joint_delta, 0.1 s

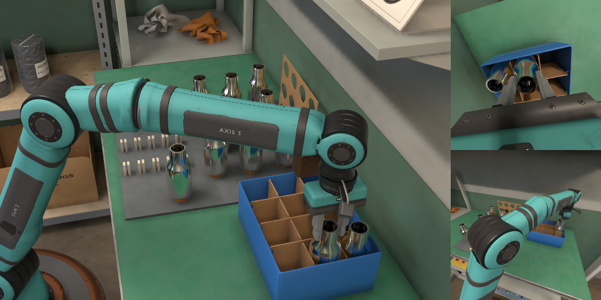R joints 28 22 70 0 88 -119, 781 -386 173, 0 0 -100, -100 -1 0, 40. Base. Camera 389 -1082 937, 20 78 -59, 97 -25 0

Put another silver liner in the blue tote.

R500498526501476500490 B500500500
